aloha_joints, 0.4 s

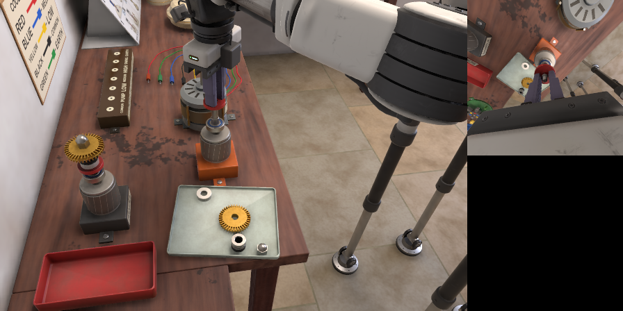R joints -39 108 86 119 72 85 -29, 624 -157 189, 0 0 -100, -76 -64 0, 16. Torso joints 551. Camera 785 412 609, -24 -68 -70, -95 32 1
[-0.685, 1.887, 1.506, 2.072, 1.257, 1.480, -0.513, 0.15, 0.551]

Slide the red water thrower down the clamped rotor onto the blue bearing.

[-0.672, 1.861, 1.555, 2.078, 1.298, 1.449, -0.520, 0.15, 0.550]
